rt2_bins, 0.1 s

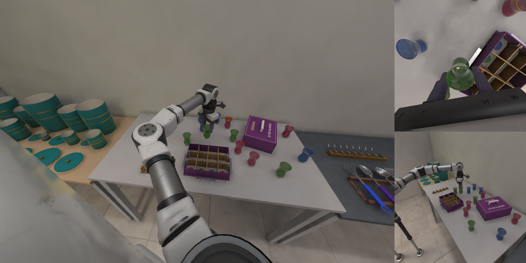R 789 277 139, 1 1 -100, -40 -92 -1, 50. Base. Camera 244 41 625, 66 37 -65, 49 -87 0

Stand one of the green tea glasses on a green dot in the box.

0 111 122 128 128 128 128 157 128 128 128
